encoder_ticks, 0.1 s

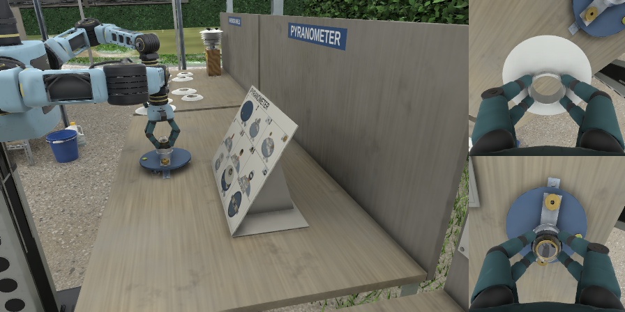R joints 90 14 -97 94 -90 83 76, 426 16 88, -1 0 -100, -100 -6 1, 31, tips 19 -23 130, 19 24 130, -19 24 131, -19 -25 131. L joints 122 60 -119 117 -77 82 -87, 423 241 166, 0 0 -100, -76 -65 0, 40, tips 20 28 130, 19 -28 131, -19 -28 131, -19 28 131. Torso joints 723. Base. Camera 369 -1072 498, 25 88 -41, 96 -28 -3
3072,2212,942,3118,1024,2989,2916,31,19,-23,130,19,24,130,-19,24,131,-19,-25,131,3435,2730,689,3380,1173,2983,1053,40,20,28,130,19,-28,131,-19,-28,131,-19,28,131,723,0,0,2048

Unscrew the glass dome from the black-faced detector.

3070,2213,945,3119,1024,2993,2461,16,19,-16,128,19,11,126,-19,10,126,-19,-10,126,3435,2730,689,3381,1173,2983,1054,25,19,3,121,17,10,114,-21,10,113,-21,-10,113,723,0,0,2048
